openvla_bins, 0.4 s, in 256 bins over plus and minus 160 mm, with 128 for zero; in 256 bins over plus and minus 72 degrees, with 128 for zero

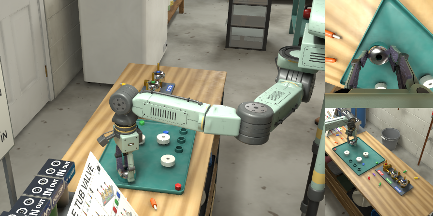R -108 192 1413, -1 88 47, -40 -44 80, 56. Camera 869, 1 -88 -47

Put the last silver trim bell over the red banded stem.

129 96 116 128 128 128 103
